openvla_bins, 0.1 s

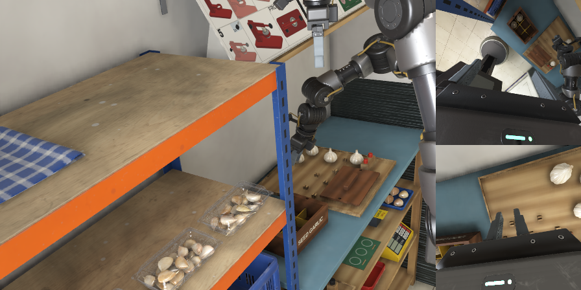R 275 52 1689, -17 76 63, 59 -43 68, 24. L 241 -217 1128, 12 88 45, 17 -47 87, 110. Base. Camera 1811, -12 -88 -45

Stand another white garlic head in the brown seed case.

132 119 145 128 128 128 56 128 128 128 128 128 128 255 128 128 128
